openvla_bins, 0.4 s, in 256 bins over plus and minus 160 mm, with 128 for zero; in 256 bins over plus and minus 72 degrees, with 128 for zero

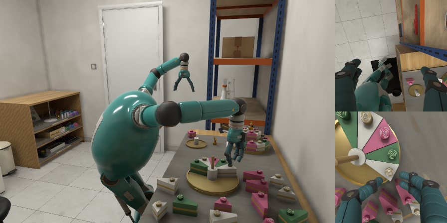R 285 208 938, 1 97 25, 73 -17 66, 35, tips 0 -27 145, 12 26 146, -12 26 146. L 124 -169 1649, 1 97 26, 89 11 -44, 126, tips 0 75 145, 12 -74 147, -12 -74 147. Base. Camera 541, -1 -97 -25

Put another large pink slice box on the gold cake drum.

191 138 108 128 163 137 73 128 128 128 128 128 128 128 128 128 128 128 128 128 128 128 255 128 128 128 128 128 128 128 128 128 128 128 128
